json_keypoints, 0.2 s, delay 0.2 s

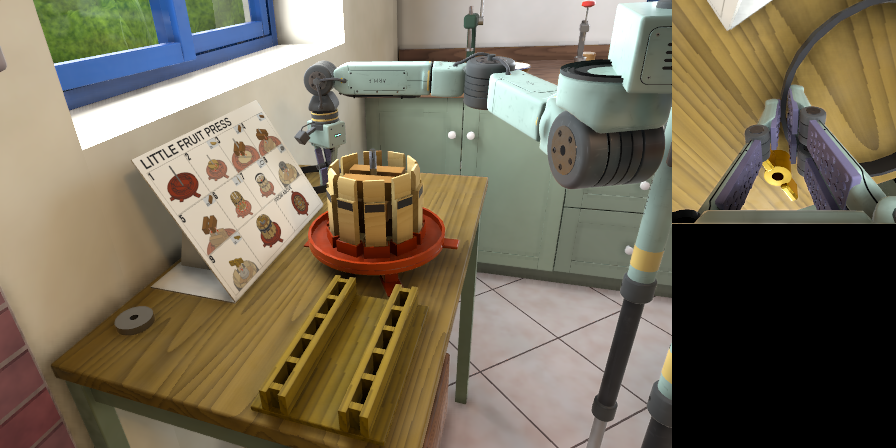R 766 -297 817, -1 0 -100, 87 -50 -1, 6. Base. Camera 329 721 1259, 35 -82 -46, -93 -36 -7
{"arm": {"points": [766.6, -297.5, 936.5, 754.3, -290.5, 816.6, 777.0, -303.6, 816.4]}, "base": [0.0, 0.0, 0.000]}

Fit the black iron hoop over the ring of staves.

{"arm": {"points": [752.4, -293.1, 1024.5, 741.8, -288.7, 904.6, 759.9, -297.9, 904.4]}}
